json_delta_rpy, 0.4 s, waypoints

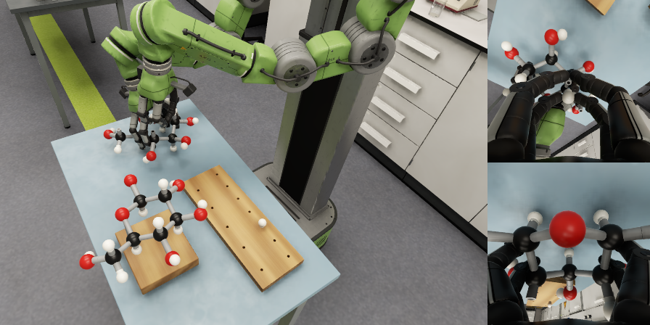R 478 -108 42, -12 31 -94, -93 -36 0, 92, tips 16 -58 146, 18 50 145, -18 51 145, -18 -51 145. L 500 -51 150, 3 -9 -100, 87 50 -2, 0, tips 18 8 145, 18 -7 143, -18 -16 147, -18 15 146. Base. Camera 781 573 716, -47 -50 -73, -78 62 8

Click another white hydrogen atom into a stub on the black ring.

{"right": {"position": {"x": -0.2, "y": 0.1, "z": -0.5}, "rotation": {"roll": 0.2, "pitch": -0.1, "yaw": 0.0}, "grip": 0.61, "thumb": {"thumb_x": 2.1, "thumb_y": 35.7, "thumb_z": -0.9}, "index": {"index_x": 1.0, "index_y": -47.9, "index_z": -8.0}, "middle": {"middle_x": -1.0, "middle_y": -48.0, "middle_z": -8.0}, "ring": {"ring_x": 1.0, "ring_y": 48.0, "ring_z": -7.0}}, "left": {"position": {"x": 2.7, "y": -7.2, "z": -22.7}, "rotation": {"roll": -0.6, "pitch": -0.4, "yaw": 0.0}, "thumb": {"thumb_x": 0.0, "thumb_y": -0.4, "thumb_z": -0.1}, "index": {"index_x": 0.0, "index_y": -0.4, "index_z": -0.1}, "middle": {"middle_x": 0.0, "middle_y": 9.7, "middle_z": -3.4}, "ring": {"ring_x": 0.0, "ring_y": -8.8, "ring_z": -3.3}}, "base": {"forward": -0.4, "left": 0.2, "turn_left": 0.0}}
